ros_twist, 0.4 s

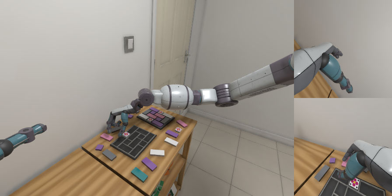R 806 -179 63, 5 56 -83, 100 -9 0, 26, tips 21 26 153, 22 90 155, 9 54 92. L 814 227 384, 36 -93 -9, -93 -37 8, 119, tips 21 13 152, 30 -130 154, 6 -130 154. Camera 455 361 596, 27 -85 -46, -95 -31 2

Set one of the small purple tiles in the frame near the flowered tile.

right_twist: {linear: {x: 0.114, y: 0.146, z: -0.030}, angular: {x: 0.00, y: 0.02, z: 0.48}}
right_gripper: {position: 0.026}
right_thumb: {thumb_x: 0.000, thumb_y: 0.000, thumb_z: 0.000}
right_index: {index_x: 0.000, index_y: 0.000, index_z: 0.000}
right_middle: {middle_x: 0.000, middle_y: 0.000, middle_z: 0.000}
left_twist: {linear: {x: 0.000, y: 0.000, z: 0.000}, angular: {x: 0.00, y: 0.00, z: 0.00}}
left_gripper: {position: 0.119}
left_thumb: {thumb_x: 0.000, thumb_y: 0.000, thumb_z: 0.000}
left_index: {index_x: 0.000, index_y: 0.000, index_z: 0.000}
left_middle: {middle_x: 0.000, middle_y: 0.000, middle_z: 0.000}
